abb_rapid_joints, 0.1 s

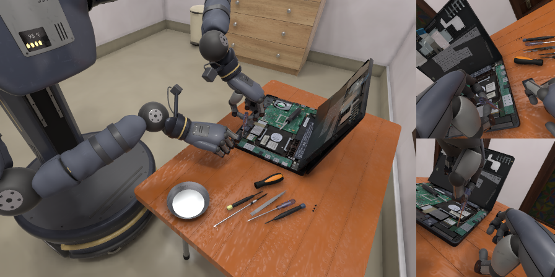R joints 29 5 -62 96 -12 -54 69, 519 149 544, 29 44 -85, 91 14 38, 17, tips 17 25 106, 17 69 107, 6 44 74, -10 40 66, -21 40 59. L joints 103 49 -125 116 42 -62 99, 544 229 598, 4 0 -100, -98 -21 -4, 1, tips 19 -34 107, 19 -55 108, 6 -45 63, -10 -43 56, -22 -42 51. Torso joints 389. Camera 690 -290 1003, -34 65 -68, 87 49 3
T_ROB_R: MoveAbsJ [29.1,5.4,-62.0,96.1,-12.0,-54.3,69.1], vmax, fine, tool0;
T_ROB_R: g_MoveTo 17.0;
T_ROB_R: Set_thumb [16.8,24.5,106.3];
T_ROB_R: Set_index [17.0,69.4,107.4];
T_ROB_R: Set_middle [6.4,43.6,74.1];
T_ROB_R: Set_ring [-9.9,40.2,66.1];
T_ROB_R: Set_little [-21.4,39.6,59.4];
T_ROB_L: MoveAbsJ [102.7,48.8,-125.3,115.8,41.6,-61.8,99.1], vmax, fine, tool0;
T_ROB_L: g_MoveTo 0.9;
T_ROB_L: Set_thumb [19.0,-34.3,106.6];
T_ROB_L: Set_index [18.6,-55.1,108.1];
T_ROB_L: Set_middle [6.5,-45.3,62.9];
T_ROB_L: Set_ring [-10.2,-43.1,55.7];
T_ROB_L: Set_little [-21.7,-41.7,50.8];
Set_torso [389.1];

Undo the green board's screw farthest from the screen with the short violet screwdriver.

T_ROB_R: g_MoveTo 17.4;
T_ROB_R: Set_thumb [16.9,24.1,107.1];
T_ROB_R: Set_index [16.7,69.4,107.4];
T_ROB_R: Set_middle [6.4,43.6,73.7];
T_ROB_R: Set_ring [-10.0,40.4,65.4];
T_ROB_R: Set_little [-21.1,39.7,59.5];
T_ROB_L: MoveAbsJ [105.5,54.9,-129.0,113.5,44.7,-39.6,72.7], vmax, fine, tool0;
T_ROB_L: g_MoveTo 0.0;
T_ROB_L: Set_thumb [21.1,-56.3,93.6];
T_ROB_L: Set_index [24.5,-33.5,89.8];
T_ROB_L: Set_middle [6.5,-45.4,63.0];
T_ROB_L: Set_ring [-10.4,-43.4,55.5];
T_ROB_L: Set_little [-21.3,-41.7,50.7];
